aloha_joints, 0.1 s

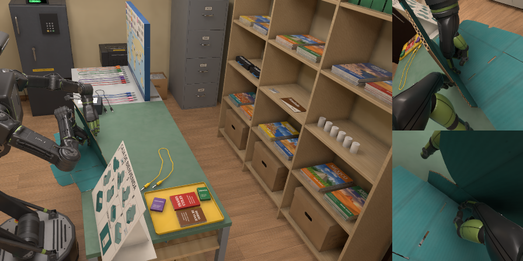R joints 58 20 -78 122 43 -101 80, 335 3 878, -28 -3 -96, 94 17 -29, 0, tips 33 78 95, 29 114 118, 6 40 64, -10 37 59, -22 37 54. L joints 57 46 -62 110 83 -74 -28, 409 128 902, -3 14 -99, -11 98 14, 96, tips 15 12 123, 21 -96 127, 4 -106 125, -12 -107 122, -28 -103 103. Torso joints 429. Base. Camera 380 -1536 1899, 33 79 -52, 94 -34 7
[0.993, 0.803, -1.085, 1.918, 1.453, -1.298, -0.481, 1.00, 0.015, 0.012, 0.123, 0.021, -0.096, 0.127, 0.004, -0.106, 0.125, -0.012, -0.107, 0.122, -0.028, -0.103, 0.103, 1.005, 0.352, -1.364, 2.124, 0.747, -1.766, 1.397, 0.00, 0.033, 0.078, 0.095, 0.029, 0.114, 0.118, 0.006, 0.040, 0.064, -0.010, 0.037, 0.059, -0.022, 0.037, 0.054, 0.429, 0.000, 0.000, 0.000]

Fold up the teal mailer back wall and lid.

[0.995, 0.801, -1.085, 1.915, 1.454, -1.300, -0.484, 1.00, 0.015, 0.012, 0.123, 0.021, -0.095, 0.127, 0.004, -0.107, 0.125, -0.012, -0.107, 0.122, -0.028, -0.104, 0.102, 0.995, 0.351, -1.365, 2.094, 0.785, -1.773, 1.386, 0.01, 0.033, 0.078, 0.095, 0.024, 0.096, 0.123, 0.006, 0.040, 0.064, -0.010, 0.037, 0.059, -0.022, 0.037, 0.054, 0.429, 0.000, 0.000, 0.000]
